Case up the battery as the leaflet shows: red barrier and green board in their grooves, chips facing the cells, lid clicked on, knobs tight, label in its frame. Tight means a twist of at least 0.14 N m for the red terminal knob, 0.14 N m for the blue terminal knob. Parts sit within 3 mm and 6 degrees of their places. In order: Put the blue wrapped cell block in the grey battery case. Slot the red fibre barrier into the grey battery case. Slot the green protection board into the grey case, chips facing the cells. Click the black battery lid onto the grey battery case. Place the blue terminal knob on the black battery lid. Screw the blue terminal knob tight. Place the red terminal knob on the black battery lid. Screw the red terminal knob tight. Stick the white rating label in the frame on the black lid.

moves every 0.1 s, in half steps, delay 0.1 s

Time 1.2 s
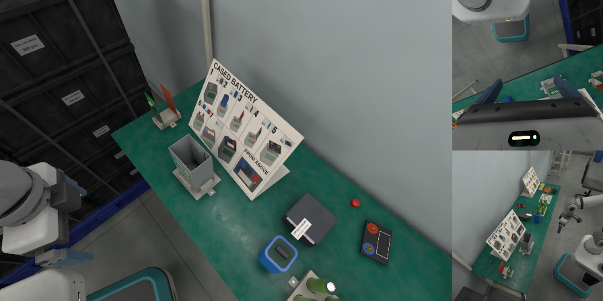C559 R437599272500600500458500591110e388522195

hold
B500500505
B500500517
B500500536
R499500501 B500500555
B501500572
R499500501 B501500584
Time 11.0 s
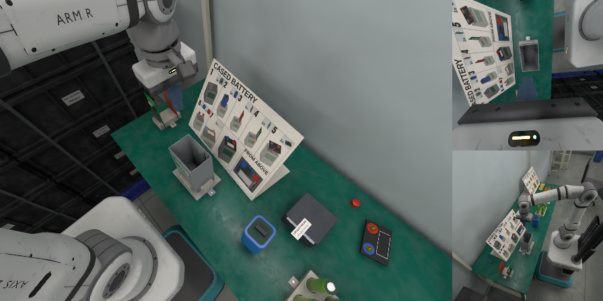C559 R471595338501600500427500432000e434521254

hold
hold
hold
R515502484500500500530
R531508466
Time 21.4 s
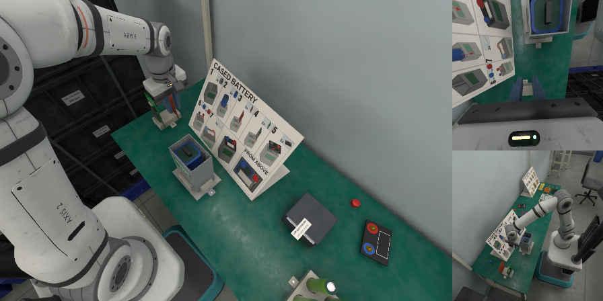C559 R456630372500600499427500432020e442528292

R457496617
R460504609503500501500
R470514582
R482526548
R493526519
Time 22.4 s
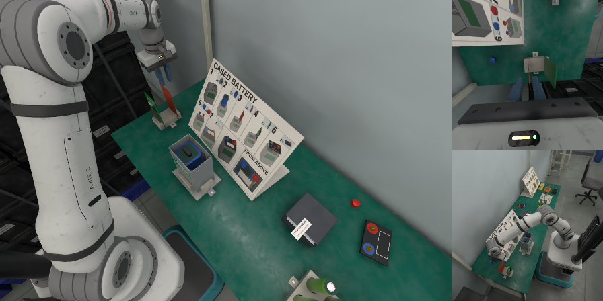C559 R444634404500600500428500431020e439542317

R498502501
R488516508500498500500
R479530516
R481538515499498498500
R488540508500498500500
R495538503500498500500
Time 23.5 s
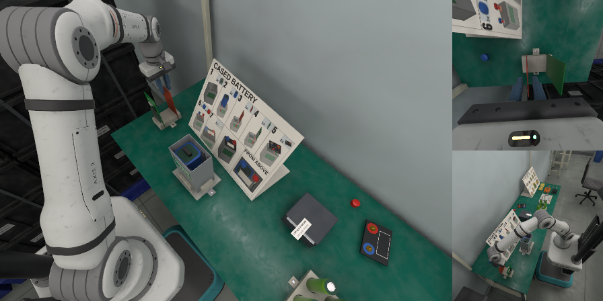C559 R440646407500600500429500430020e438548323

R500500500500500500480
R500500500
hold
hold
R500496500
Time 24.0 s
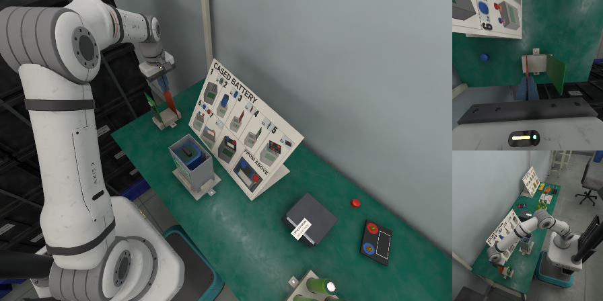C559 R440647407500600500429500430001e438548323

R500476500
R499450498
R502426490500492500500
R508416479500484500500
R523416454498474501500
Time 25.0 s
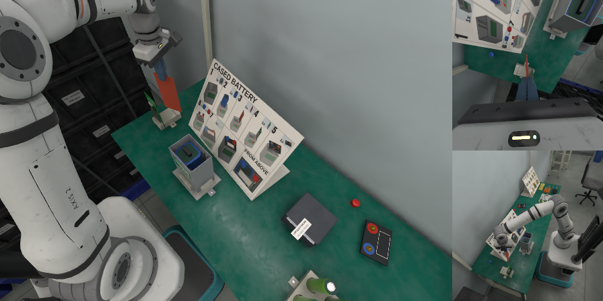C559 R450614385500600500467500405000e440531299

R548446399500432500500
R547448397500430500500
R548450394497432499500
R548454394497434499500
R550458393500440500500
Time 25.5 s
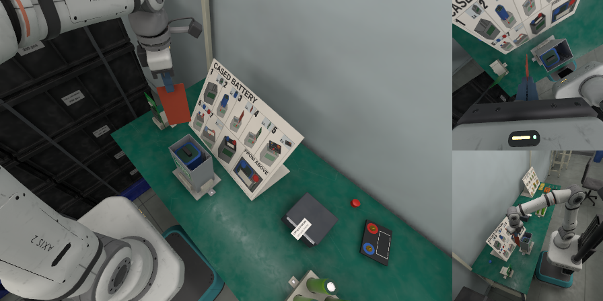C559 R463600357500600500530500405000e439523272

R550466393500446500500
R547482401497456499500
R540502415497468499500
R526524446497480499500
R511536475499490498500
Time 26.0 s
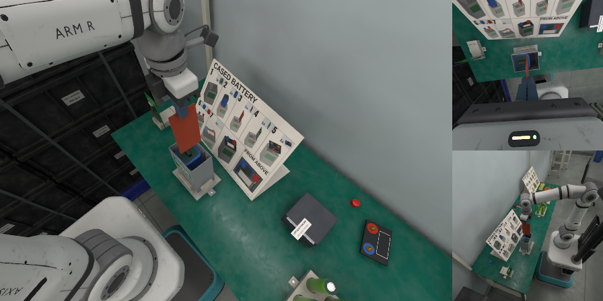C559 R475595331500600500566501425000e432522251

R505526496500496500500
R502510499
hold
hold
R500504500499500498500
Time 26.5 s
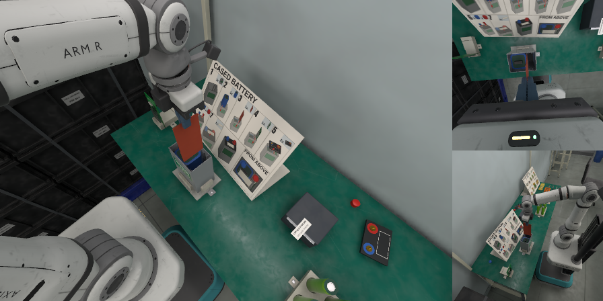C559 R476600329500600500568500427000e432522250

R501512502
R501520502
R500526500
R500530500
R500538500
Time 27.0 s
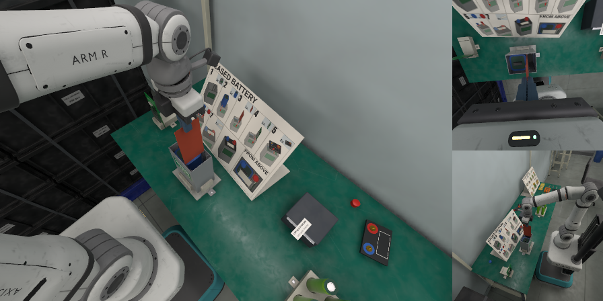C559 R476605329500600500568500427000e432522251

R500554500
R500570500
R500578500
R500582500
R499582498
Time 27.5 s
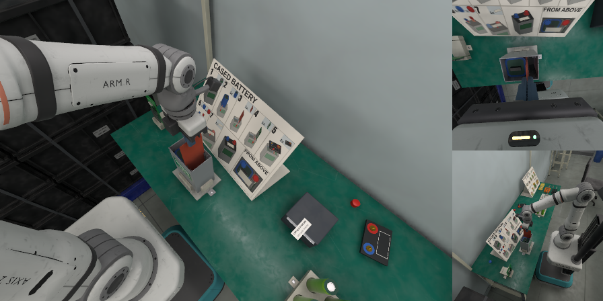C559 R476623330500600500568500427000e435521256

R499580498
R500572500
R500560500
R500544500
R500530500
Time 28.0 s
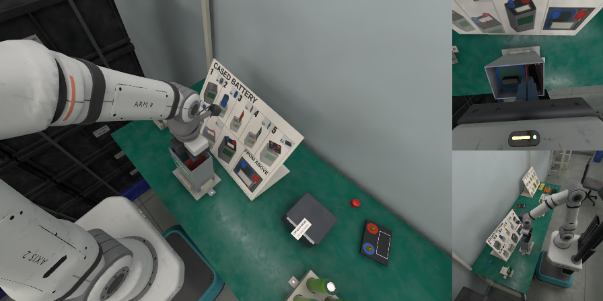C559 R476642329500600500568500427000e442522267

R500514500
R500504500
hold
hold
R500500500500500500515
hold
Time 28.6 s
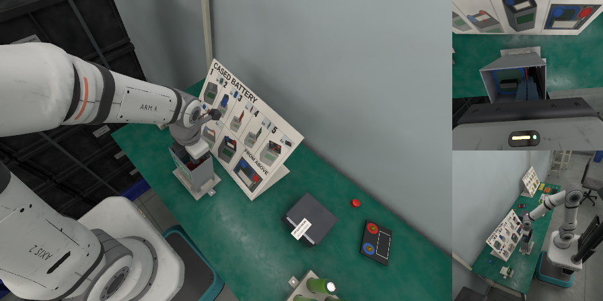C559 R476645329500600500568500427000e443523270

hold
hold
R499494498
R500476500
R499456503
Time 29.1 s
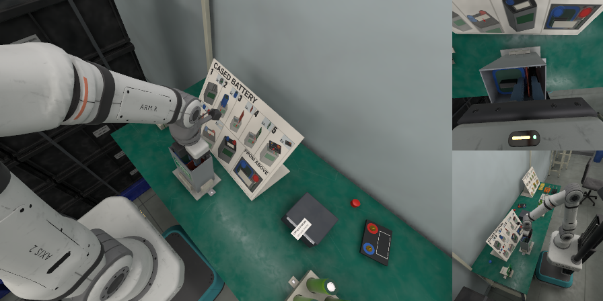C559 R476645329500600500568500427015e443523270

R493456510500504500500
R484468523500510500500
R464476550500524500500
R446480573500540500500
R435482587500556500500
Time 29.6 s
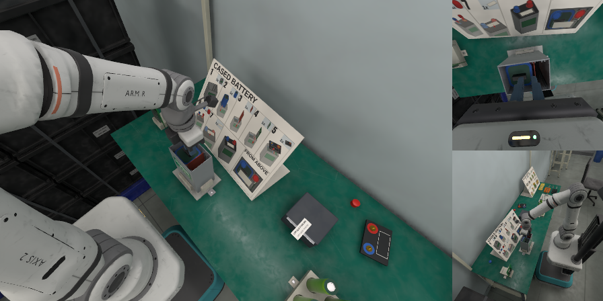C559 R472635335501600500561500421015e440522267

R433484593501570502500
R434486592501576502500
R435488589501578502500
R436488587501578502500
R436490585502578499500
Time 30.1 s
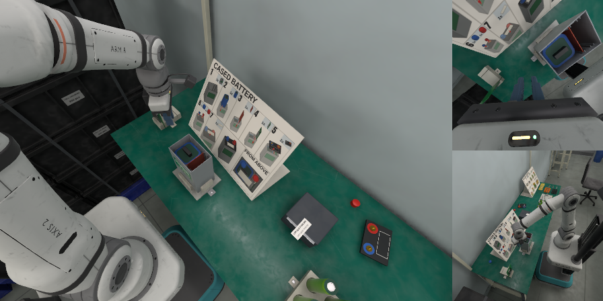C559 R454631359500600499502499400015e440525281

R434492590502578499500
R431494594501574502500
R434502590501562502500
R442510580501548502500
R461522553503530501500
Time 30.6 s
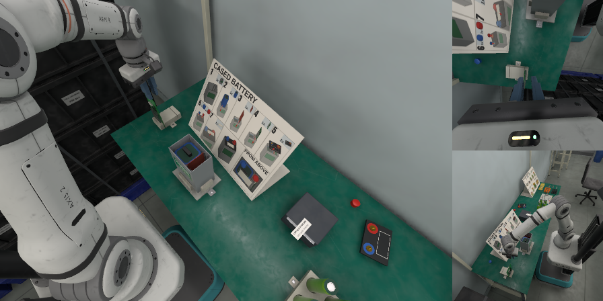C559 R436629383500600499438500421015e436531300

R481530526503516501500
R494520507
hold
R502500499500500500500
R502498499
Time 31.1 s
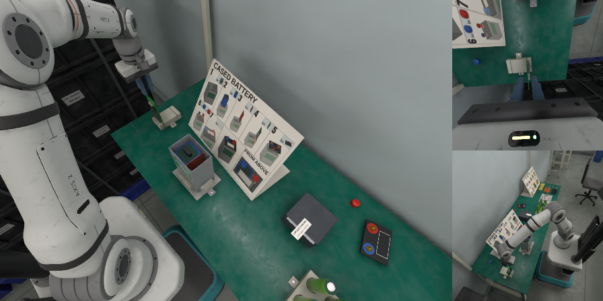C559 R430634391500600500427500432015e434536307

hold
R498502501
R493514508
R486526517502500499500
R484534518
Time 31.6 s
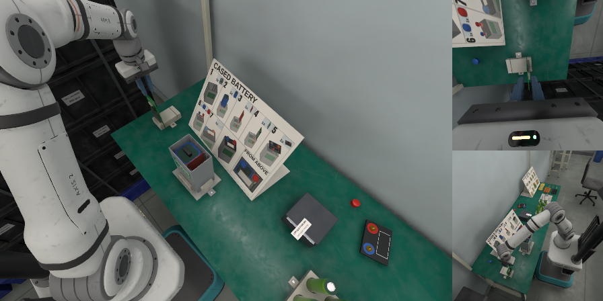C559 R429636392500600500427500432015e433536308

R488536512
R494534507502502499500
R499528503
R500516500
hold
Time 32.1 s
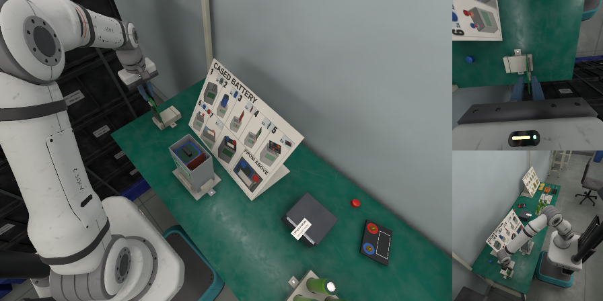C559 R427644395501600501426501432015e432540313

hold
hold
R500500500500500500485
hold
hold
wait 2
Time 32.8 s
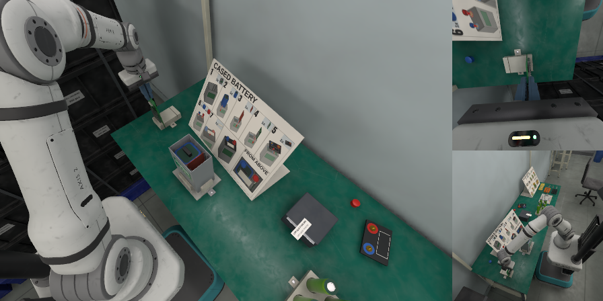C559 R427645395501600501426501432001e432540314

hold
R499486498
R499462498
R504436494500504500500
R511418486500510500500
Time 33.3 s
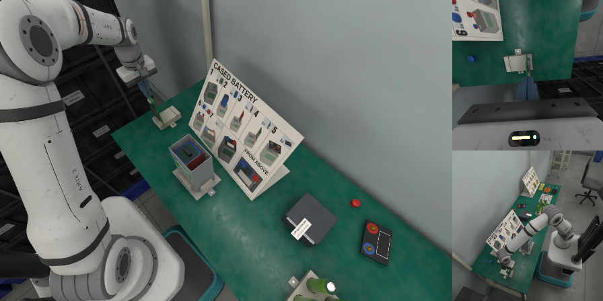C559 R427640395501600501426501432001e432539312

R525410469500520500500
R541410446500532500500
R554414427500544500500
R561420417498554501500
R564428415498560501500
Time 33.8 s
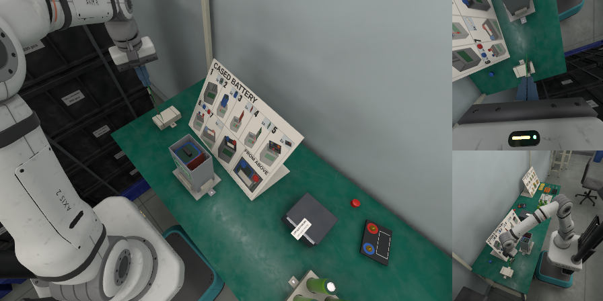C559 R437616381501600501410501456001e435529295

R566432414500564500500
R568436409500568500500
R569438406498570501500
R570442408498570501500
R572446407498568501500
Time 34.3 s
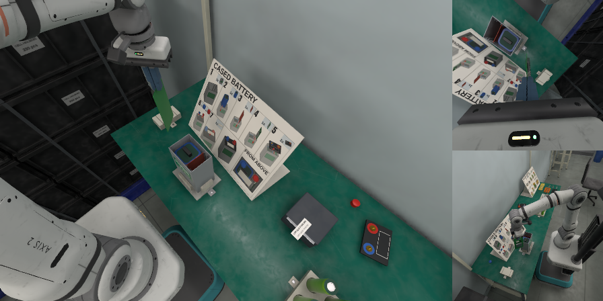C559 R456598357500600501401500517001e438522269

R573452405498564501500
R574462402497558499500
R572482407499548498500
R563512418499538498500
R546536441498528501500
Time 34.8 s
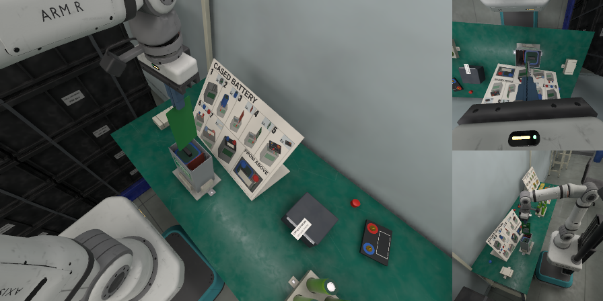C559 R475589332500600501424499565001e432522251

R524548471498518501500
R509542491
R501520497499502498500
hold
hold
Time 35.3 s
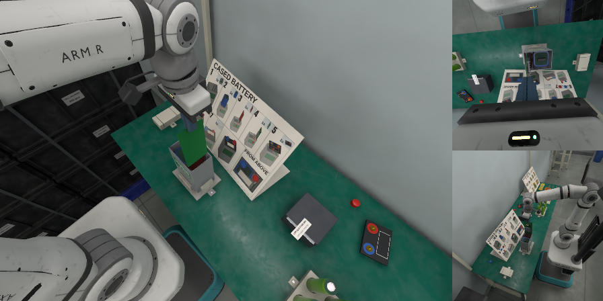C559 R480598326500600500432500573001e431522249

hold
R503506501
R503514501
R500522500
R500528500
R500536500
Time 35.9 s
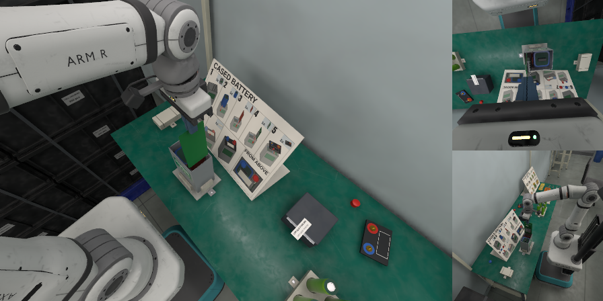C559 R480601326500600500432500573001e431522250

R500546500
R500562500
R500578500
R500588500
R499588498
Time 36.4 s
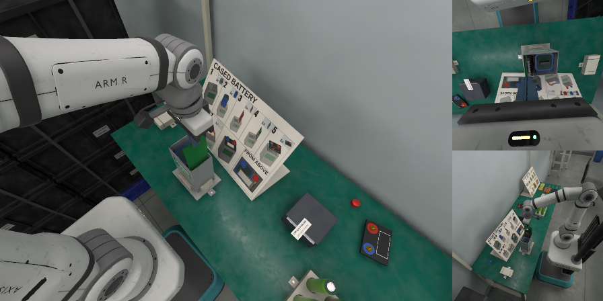C559 R480616326500600500432500573001e434521254

R499580498
R499570498
R500552500
R500534500
R497516499
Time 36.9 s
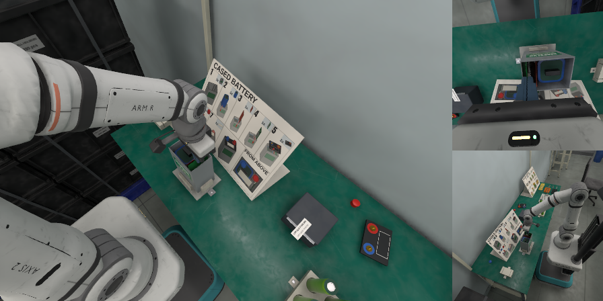C559 R480637326500600500432500573001e440522264

hold
hold
R499498498498500501540
R500496500498500501540
R500496500500500500540
R502494499500500500540
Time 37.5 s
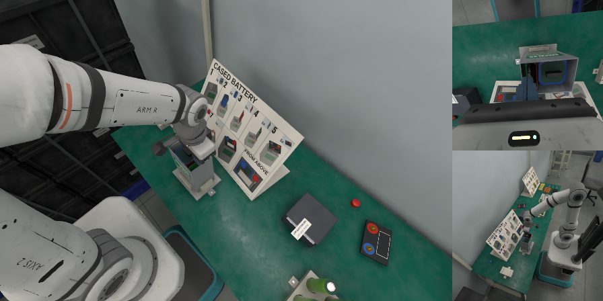C559 R480639326500600500432500573002e441522265

R511486495501500502540
R526478490501500502540
R557484480500498500540
R590494470499496498540
R609504463498496501540
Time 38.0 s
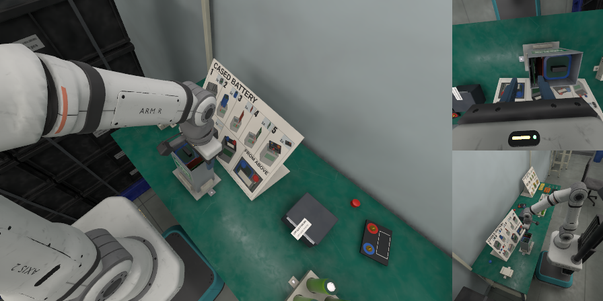C559 R486635323500600500431499573047e441522264

R616510460498494501540
R618514459499494498500
R618516459499492498500
R618518459499492498500
R618520461499492498500
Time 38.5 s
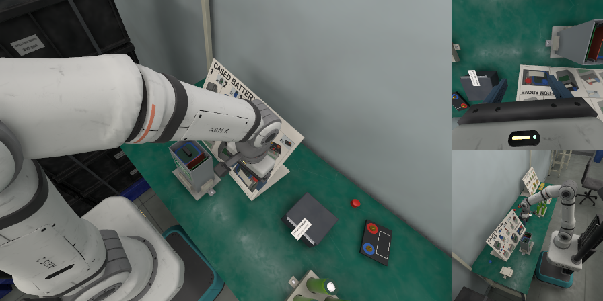C559 R517638313499600500427499569092e456525270

R617522462499490498500
R616522460499490498500
R618524459499490498500
R618524459499490498500
R617524462499492498500
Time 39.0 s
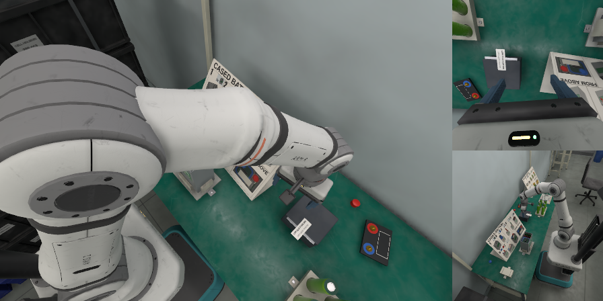C559 R549644302499600500422499562096e478533273

R617526462499492498500
R616528460499490498500
R616530460501490497500
R617532462501492497500
R617534462499492498500
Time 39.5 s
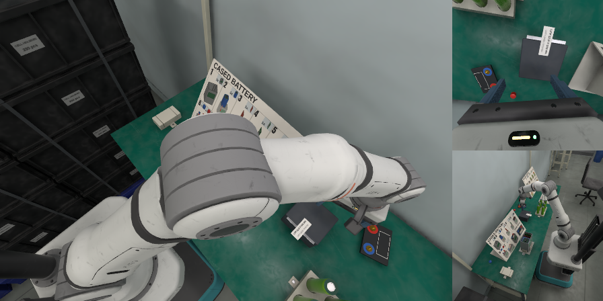C559 R580650291499600500417499555096e501548271

R615538462499492498500
R610542462499494498500
R603550466499496498500
R592558471500496500500
R560558481
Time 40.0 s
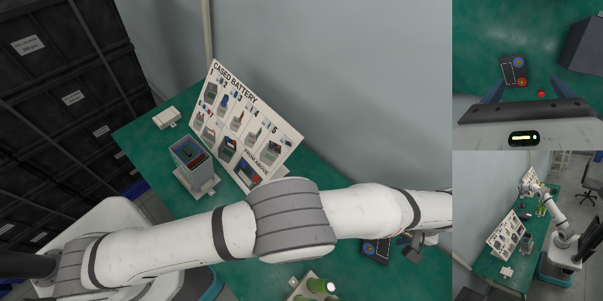C559 R611661281499600500413500550096e523575268

R527550492501498497500
R508526498
hold
hold
hold
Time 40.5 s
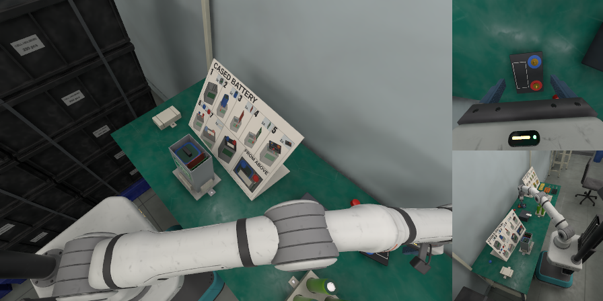C559 R619671278500600500412500548096e530590266

R500500500
hold
R501512502500498500500
R501534506500496500500
R502550508500496500500
R502550504
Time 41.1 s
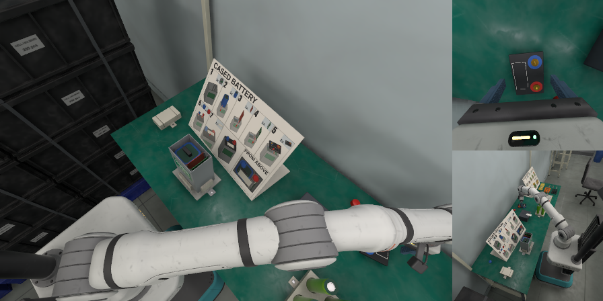C559 R619674279500600500412500547096e530592267

R500534500
R500514500
hold
hold
R500500500500500500460
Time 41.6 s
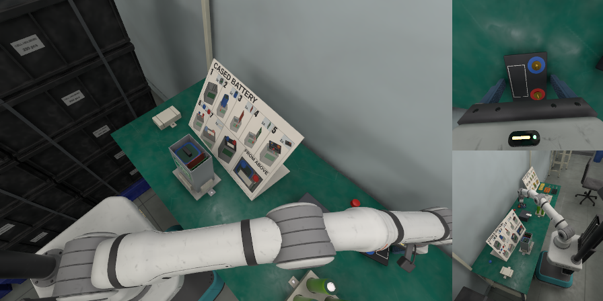C559 R619682279500600500411500546096e531596267

R500500500500500500460
R500500500500500500460
R499498498500500500460
R499498498500500500460
R500500500500500500490
R498494501500500500490
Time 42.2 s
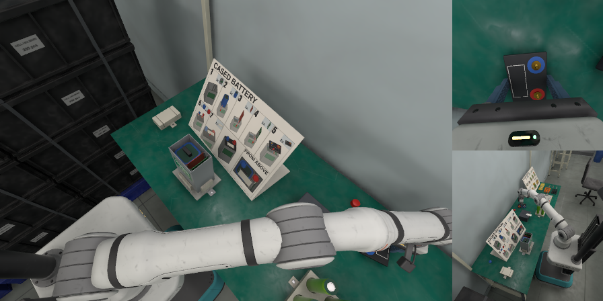C559 R619682279500600500411500546078e531596267

R495474503500502500490
R489446505500506500500
R462424513500512500500
R434416524500520500500
R411420532500528500500
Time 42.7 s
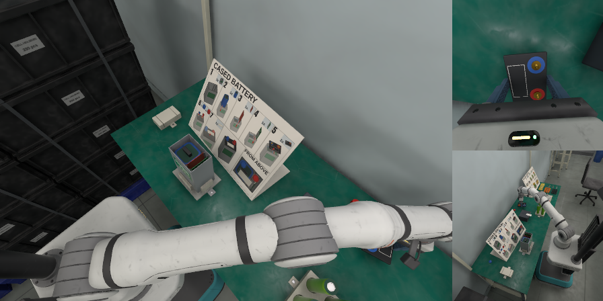C559 R616673281500600500414500551078e528585268

R400430537499532503500
R394440538499536503500
R390446539501540502500
R389452540501544502500
R389456540501546502500
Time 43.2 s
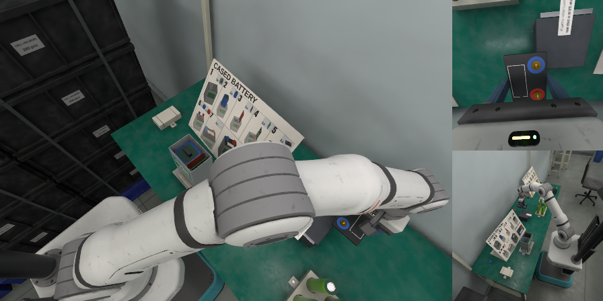C559 R589654291501600500434500575078e508554272

R387458541500548500500
R385460542500550500500
R385462542501552502500
R385466542501552502500
R385466542501554502500
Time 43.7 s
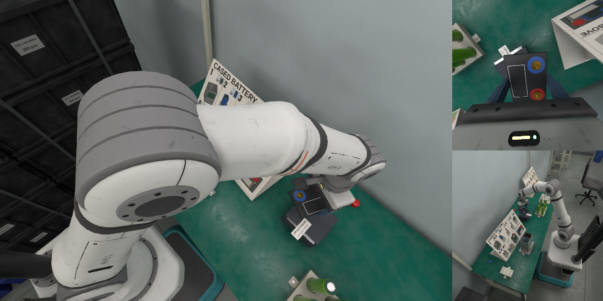C559 R558643302501600500474500597078e484536274

R386466544501554502500
R386468544501552502500
R385470542501550502500
R383472543501548502500
R384472545501548502500
